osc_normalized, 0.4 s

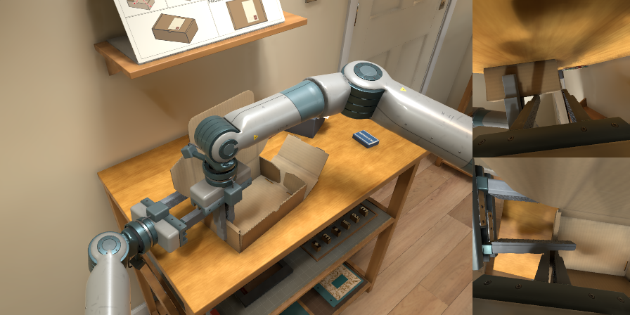R 613 92 33, 0 0 -100, -7 -100 0, 8. L 690 70 87, 2 -99 -12, 100 2 0, 59. Base. Camera 224 455 668, 54 -57 -62, -74 -67 -3

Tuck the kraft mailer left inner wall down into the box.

[-0.003, -0.002, 0.004, 0.001, 0.000, -0.005, 0.87, -0.008, -0.001, -0.225, 0.000, 0.000, 0.000, 0.08, 0.000, 0.000, 0.000]
